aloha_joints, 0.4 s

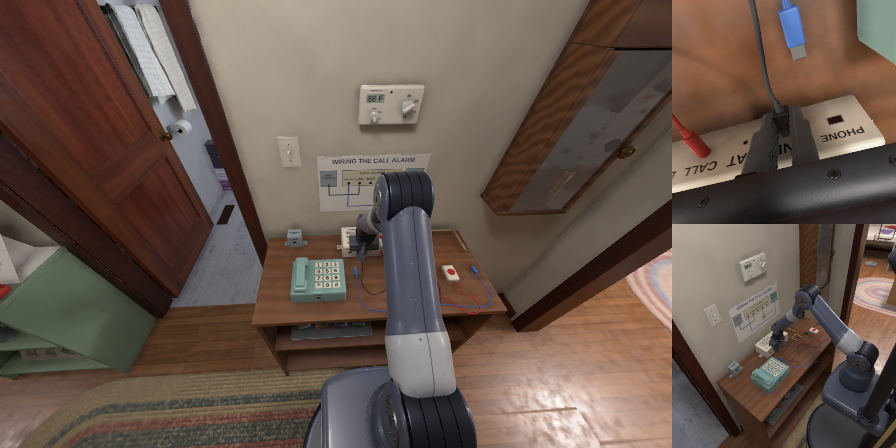R joints -1 58 79 0 31 2, 607 13 45, 21 0 -98, -1 100 0, 14. Torso joints 534. Base. Head -3 44. Camera 23 149 787, 72 -4 -69, -5 -100 0
[-0.026, 1.015, 1.380, -0.008, 0.534, 0.026, 0.12, 0.534, 0.000, 0.000, 0.000, -0.051, 0.766]

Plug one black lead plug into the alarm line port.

[-0.027, 1.009, 1.392, -0.012, 0.520, 0.039, 0.29, 0.534, 0.000, 0.000, 0.000, -0.051, 0.766]
